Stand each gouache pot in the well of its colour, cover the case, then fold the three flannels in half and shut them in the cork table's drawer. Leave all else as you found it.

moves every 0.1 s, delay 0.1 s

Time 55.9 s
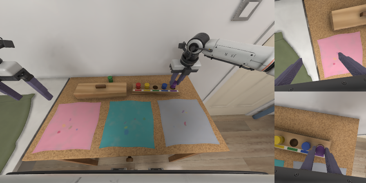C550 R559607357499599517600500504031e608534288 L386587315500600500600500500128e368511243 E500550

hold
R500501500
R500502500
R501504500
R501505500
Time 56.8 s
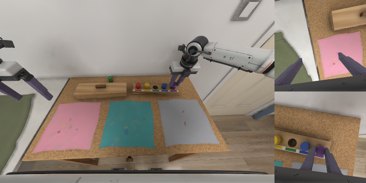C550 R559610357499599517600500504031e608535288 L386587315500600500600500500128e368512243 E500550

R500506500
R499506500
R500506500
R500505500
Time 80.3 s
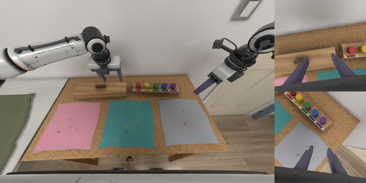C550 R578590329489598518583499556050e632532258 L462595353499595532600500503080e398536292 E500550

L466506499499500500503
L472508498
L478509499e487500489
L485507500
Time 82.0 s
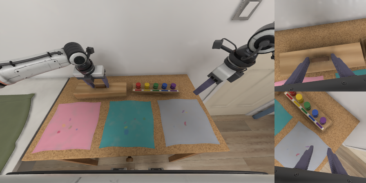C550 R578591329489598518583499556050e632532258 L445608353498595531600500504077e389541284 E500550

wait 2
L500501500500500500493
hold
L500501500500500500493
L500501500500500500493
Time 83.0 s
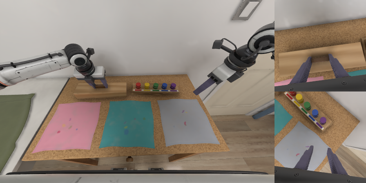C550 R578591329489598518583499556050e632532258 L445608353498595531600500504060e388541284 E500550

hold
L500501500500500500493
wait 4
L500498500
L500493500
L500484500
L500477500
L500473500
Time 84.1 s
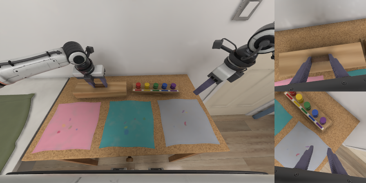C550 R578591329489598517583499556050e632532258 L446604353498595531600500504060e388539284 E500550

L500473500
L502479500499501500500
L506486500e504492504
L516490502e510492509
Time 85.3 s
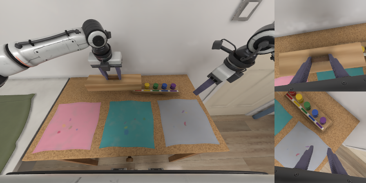C550 R578591329489598517583499556050e632532258 L472592354500595530600500502060e408534297 E500550

L530499501501502500500
L529499501
L529499502
L529499502500501500500
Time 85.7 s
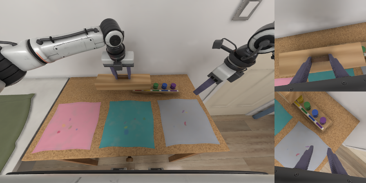C550 R578591329489598518583499556050e632532258 L485591355500595531600500500060e419533302 E500550

L530499502
L530499502500501499500
L529499501500501499500
L529500501e527497504
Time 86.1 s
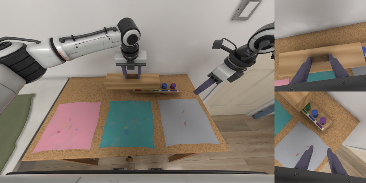C550 R578591329489598517583499556050e632532258 L498591356501595530600500499060e431534304 E500550

L529500502501501500500e527496502
L529499502e530497502
L529499502e528499500
L529499502e530498499
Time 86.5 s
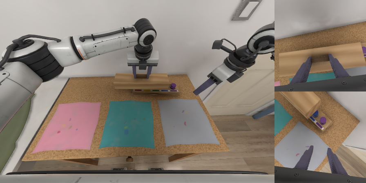C550 R578591329489598517583499556050e632532258 L511591356500595531600500498060e444532304 E500550

L529500502
L528501501
L527502501
L523503502
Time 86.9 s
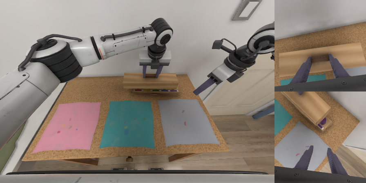C550 R578591329489598517583499556050e632532258 L523592357501595531600500498060e457533303 E500550

L518503502
L512502501
L507501500
L503500500
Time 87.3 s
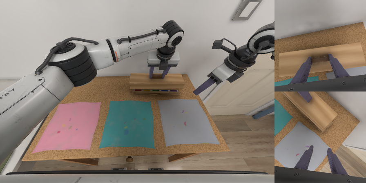C550 R578591329489598517583499556050e632532258 L530594358501595531600500498060e464533301 E500550

hold
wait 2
L500500500
L500501500
L501502500
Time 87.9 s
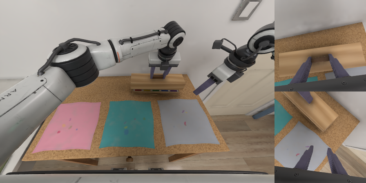C550 R578591329489598517583499556050e632532258 L531594358501595531600500498060e464534301 E500550

L501503500
L501504500500501500500
L500505500
L500505500
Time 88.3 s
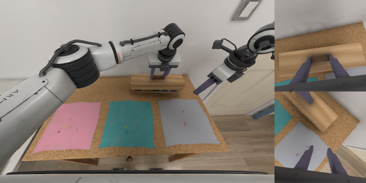C550 R578591329489598517583499556050e632532258 L531596358501595531600500497060e464535301 E500550

L500505500
L500505500
L500505500
L500505500
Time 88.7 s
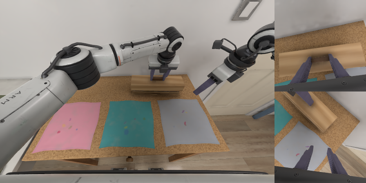C550 R578591329489598517583499556050e632532258 L531598358501595531600500497060e464536301 E500550

L500505500
L500504500
L500504500
L500505500
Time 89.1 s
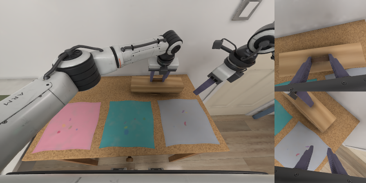C550 R578591329489598517583499556050e632532258 L531600358501595531600500497060e464537300 E500550

L500506499
L500505499
L500505500499500501500
L501505500
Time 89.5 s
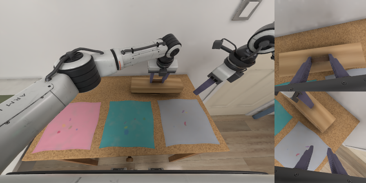C550 R578591329489598517583499556050e632532258 L531603358501595531600500497060e465539300 E500550

L500505499
L499504499
L499504500
L500503500
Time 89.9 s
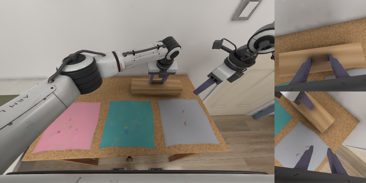C550 R578591329489598517583499556050e632532258 L531605358501595531600500497060e465540300 E500550

L501503500
hold
L500500500
hold
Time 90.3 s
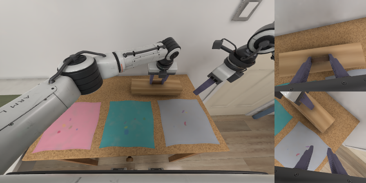C550 R578591329489598518583499556050e632532258 L531606358501595531600500497060e465540300 E500550

hold
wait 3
L501500500500500500517
hold
hold
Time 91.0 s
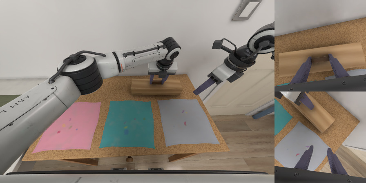C550 R578591329489598518583499556050e632532258 L531606358501595531600500497060e465540300 E500550

hold
hold
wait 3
L500496500
L499491500
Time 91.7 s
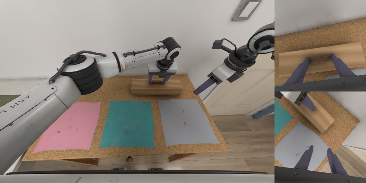C550 R578591329489598518583499556050e632532258 L531605358500595531600500497077e466540300 E500550

L499484500
L499480500
L497483499
L493489497500500499497
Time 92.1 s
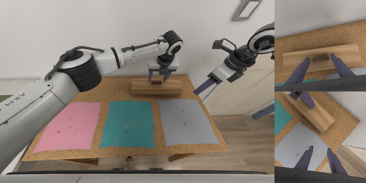C550 R578591329489598518583499556050e632532258 L531598358501595531600500497077e464536301 E500550

L487493494
L480495491499499500500
L473496486
L467497483498499500495e461499506
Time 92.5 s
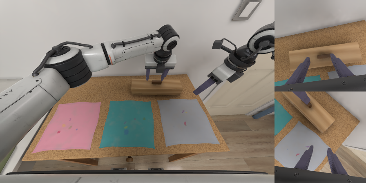C550 R578591329489598518583499556050e632532258 L524595355501595531600500498074e452536304 E500550

L461498480497499500500e457498504
L458499479
L460500479497500501500
L466500482497499501497
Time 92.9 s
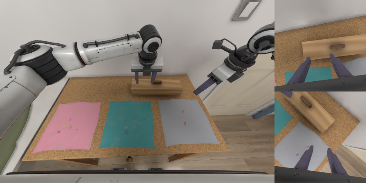C550 R578591329489598518583499556050e632532258 L507594346501596529600499499069e433536304 E500550

L476500487
L485501492
L493501496
L498500499499500500500
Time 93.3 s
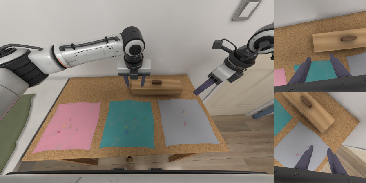C550 R578591329489598517583499556050e632532258 L497594341501596527600500499066e425537303 E500550

hold
hold
hold
B494500500
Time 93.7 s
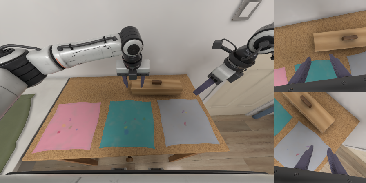C550 R578591329489598518583499556050e632532258 L497594341501597526600499499066e425537303 E500550

B484500500
B473500500
B463500500
B454500500
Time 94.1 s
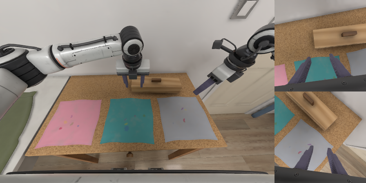C550 R578591329489598517583499556050e632532256 L497594341501597526600500499066e425537300 E500550

B447500500
B441500500
B437500499
B435500499
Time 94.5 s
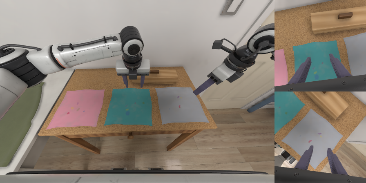C550 R578591329489598517583499556050e632532254 L497594341501597526600500499066e425537299 E500550

B435500500
B437500500
B441500500
B446500500
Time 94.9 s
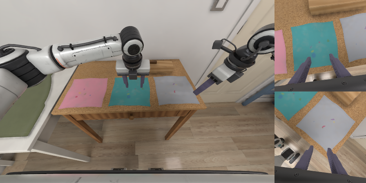C550 R578591329489598518583499556050e632532255 L497594341501596526600500499066e425537300 E500550

B453500500
B461500500
L500501501 B471500500
B482500500
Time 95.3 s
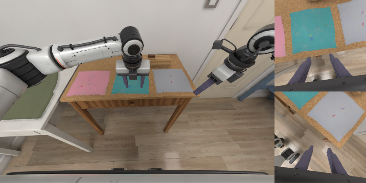C550 R578591329489598518583499556050e632532257 L497594341501596526600500499066e425537302 E500550

B493500500
B499500507
B501500516
B500500519
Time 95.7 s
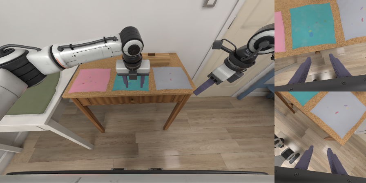C550 R578591329489598518583499556050e631532259 L497594341500597526600500499066e424537302 E500550

hold
hold
hold
hold
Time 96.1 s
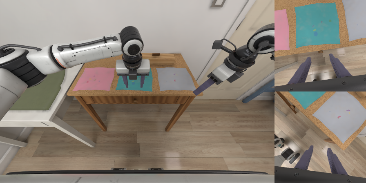C550 R578591329489598517583499556050e632532258 L497594341501597526600500499066e425537303 E500550

hold
L500503500
L500507500500500500497
L500514500
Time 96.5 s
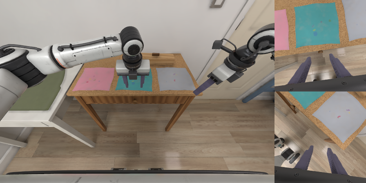C550 R578591329489598518583499556050e632532258 L497595341501597526600500499066e425538303 E500550

L500520500
L500527501500500500496
L500532501500500500496
L500534501
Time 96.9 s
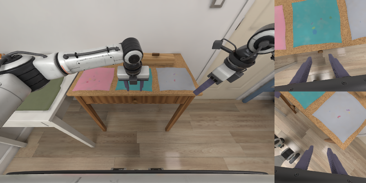C550 R578591329489598518583499556050e632532258 L497605341500597526600500499059e425544302 E500550

L500534502
L500535502e503514498
L500535502500500500497
L500535503
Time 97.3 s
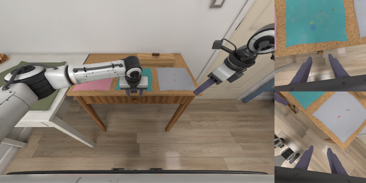C550 R578591329489598518583499556050e632532258 L497621342500597526600500499056e426551301 E500550

L500535504
L500533506
L500531508
L500527508
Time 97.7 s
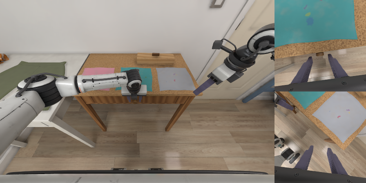C550 R578591329489598518583499556050e632532258 L497636344500597526600500500056e429559299 E500550

L500521507
L500514505e505503500
L500508503
L500504501
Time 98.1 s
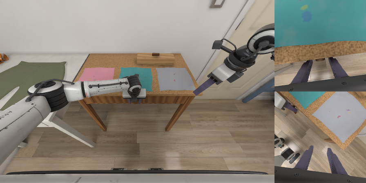C550 R578591329489598517583499556050e632532258 L497644347500597526600500499056e431561299 E500550

hold
hold
hold
L500500500500500500460
L500500500500500500460
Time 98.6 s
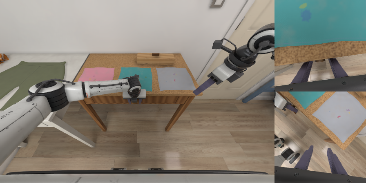C550 R578591329489598518583499556050e632532258 L497645347500597526600500499056e431561299 E500550

L500500500500500500460
L500500500500500500460
L501499500500500500467
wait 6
L501499498
L501499495
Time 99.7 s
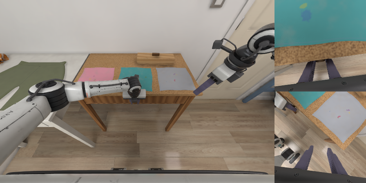C550 R578591329489598517583499556050e632532258 L497645347500597526600500499033e431561299 E500550

L501499491
L501499485
L501499478
L501499474
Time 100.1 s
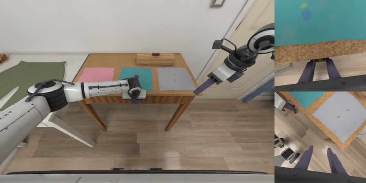C551 R578591329489598517583499556050e632532258 L497645345500596527600500499033e429562298 E500550

L501499474
L501499474
L501499474
L501499474
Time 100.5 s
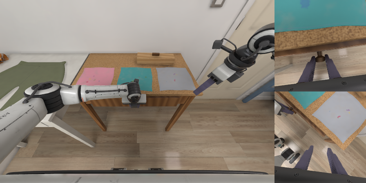C550 R578591329489598517583499556050e632532258 L497645337500596528600500499033e426563297 E500550

L501499474498500500500
L501499474
L501499474
L501499474
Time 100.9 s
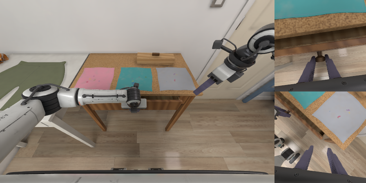C550 R578591329489598517583499556050e632532258 L497645330500596528600500500033e424564296 E500550

L502499473
L502499473
L502499473
L502499473
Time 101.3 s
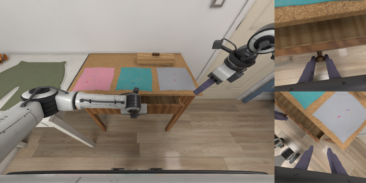C550 R578591329489598517583499556050e632532258 L497645322500596529600500500033e423566295 E500550

L502499473
L502499473498499500500
L502499473
L502499474498500500500
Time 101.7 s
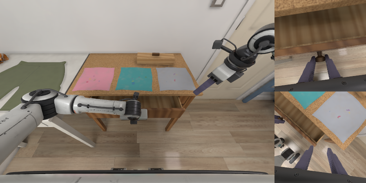C550 R578591329489598517583499556050e632532258 L497645314500596529600500500033e423568294 E500550

L502499474
L502499473499500501500
L502498473
L502498473
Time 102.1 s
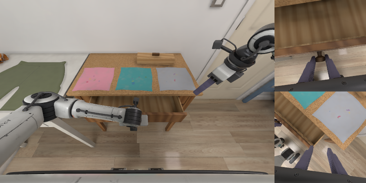C550 R578591329489598517583499556050e632532258 L497645307500595530600500500033e423570293 E500550

L502498473
L502498473
L503498473498500500500
L503498475
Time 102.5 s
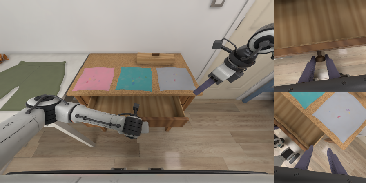C550 R578591329489598517583499556050e632532258 L497645299500595530600500500033e424572292 E500550

L503498478
L503498481
L503498485
L503498487
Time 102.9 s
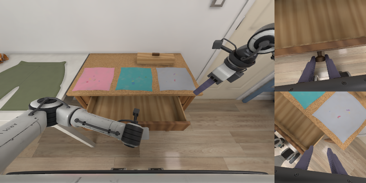C550 R578591329489598517583499556050e632532258 L497645294500595531600500500033e424574291 E500550

hold
hold
hold
L500500499500500500500
hold
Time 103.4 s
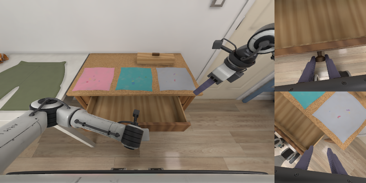C550 R578591329489598517583499556050e632532258 L497645294500595531600500500033e424574291 E500550

hold
hold
L500500500
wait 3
L500500500500500500521
hold
hold
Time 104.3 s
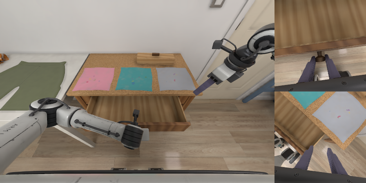C550 R578591329489598517583499556050e632532258 L497645294500595531600500500033e424574291 E500550

hold
hold
hold
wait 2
R499500501500501500500 L501497496499500500500
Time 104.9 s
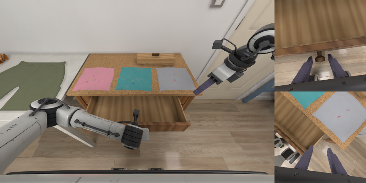C550 R578591329489598518583499556050e632532258 L497645294500595531600500500054e424574291 E500550

R498500502500503500500 L502492491498500500500
R496501503499506500500 L502487493
R494502503499509500500 L501483497
R492503504498511499500 L500478499
